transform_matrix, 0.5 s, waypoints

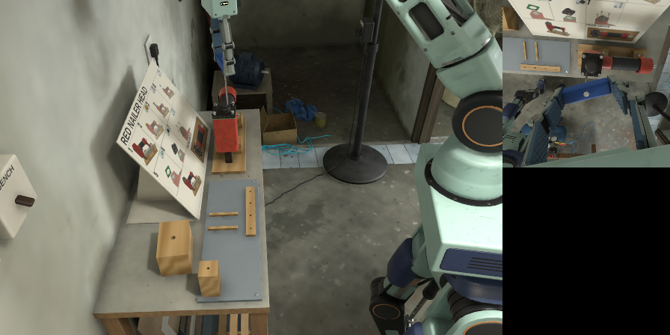R 561 -284 344, 0 -1 -100, 51 -86 1, 75. Base. Camera 293 633 783, 17 -75 -64, -98 -19 -4
matrix: 0.858 0.514 0.004 0.561 0.514 -0.858 -0.005 -0.284 0.001 0.006 -1.000 0.344; gripper: 0.075
base: 0.000 0.000 0.000

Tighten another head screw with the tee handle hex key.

matrix: -0.049 0.999 0.001 0.550 0.999 0.049 -0.005 -0.277 -0.005 0.001 -1.000 0.330; gripper: 0.065
